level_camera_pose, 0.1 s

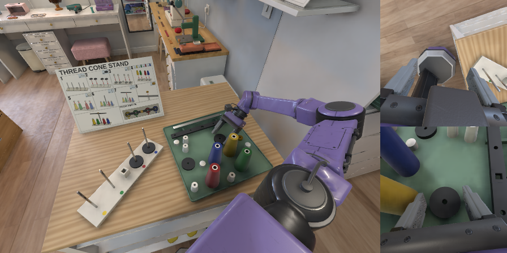R 140 614 492, -57 72 -40, -57 0 82, 68. L -459 413 14, 0 100 0, 23 0 97, 94. Base. Camera 641, 0 74 67, 100 0 0
R535653373443572460443500582068 L385603254500600500523500597094 B500500500

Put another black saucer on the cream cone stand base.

R535654373443572460443500582068 L385603253
